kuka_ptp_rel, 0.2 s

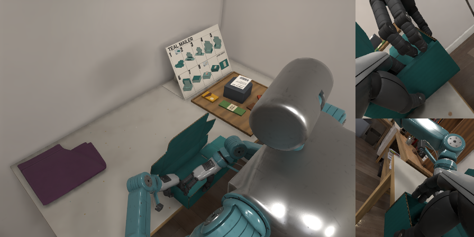R joints 6 20 -38 127 37 -61 -18, 314 17 893, 10 31 -94, 41 85 33, 67, tips 16 8 125, 21 90 125, 5 90 124. L joints 34 31 -47 99 76 -67 -53, 388 64 846, -1 -14 -99, 5 99 -14, 6, tips 16 -42 123, 21 -63 125, 4 -63 123. Torso joints 345. Base. Camera -54 513 1818, 50 -54 -67, -73 -68 0

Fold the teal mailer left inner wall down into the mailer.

R: PTP_REL {A1 -0.06, A2 0.08, A3 0.00, A4 -0.08, A5 0.06, A6 0.16, A7 -0.09}
R: GRIP(65.2)
R: SET_index({index_x 0.1, index_y 1.0, index_z -0.3})
L: GRIP(0.0)
